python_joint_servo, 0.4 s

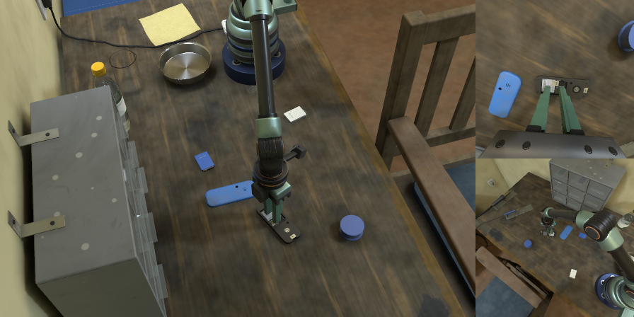R joints 11 54 76 50 56, 502 -97 24, 0 0 -100, 92 38 0, 18. Camera 1117 -263 1067, -60 10 -79, 25 97 -7
arm.servo_j([0.191, 0.934, 1.323, 0.881, 0.986])
arm.gripper.move(0.018)

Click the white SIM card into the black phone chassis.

arm.servo_j([0.191, 0.931, 1.327, 0.881, 1.090])
arm.gripper.move(0.000)
